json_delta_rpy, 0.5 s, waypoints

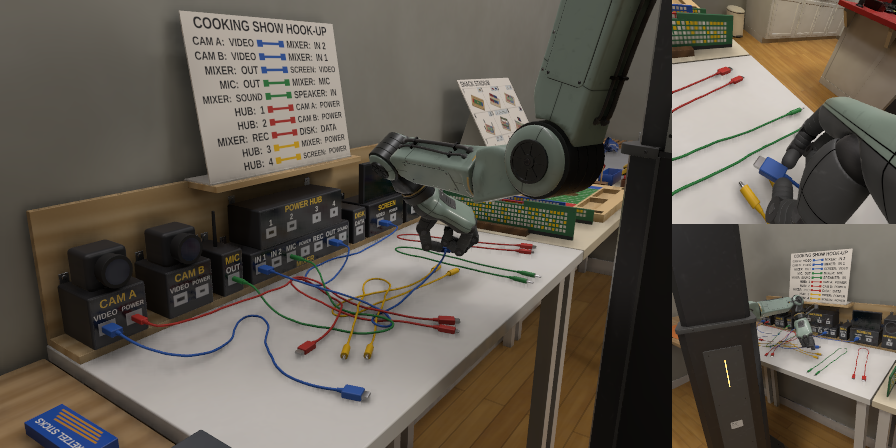R 27 -445 51, -11 -30 -95, -89 45 -4, 5, tips 22 39 128, 24 72 131, 8 54 76, -13 52 67. Base. Camera 624 500 426, -33 -90 -27, -94 35 -1

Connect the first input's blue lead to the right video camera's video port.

{"arm": {"position": {"x": 41.2, "y": -19.6, "z": 10.1}, "rotation": {"roll": -0.7, "pitch": 0.3, "yaw": 32.1}, "grip": 0.00, "thumb": {"thumb_x": 3.1, "thumb_y": 22.5, "thumb_z": -11.6}, "index": {"index_x": 5.1, "index_y": -22.0, "index_z": -13.7}, "middle": {"middle_x": 0.0, "middle_y": -0.7, "middle_z": -0.3}, "ring": {"ring_x": 0.0, "ring_y": 0.1, "ring_z": 0.0}}}
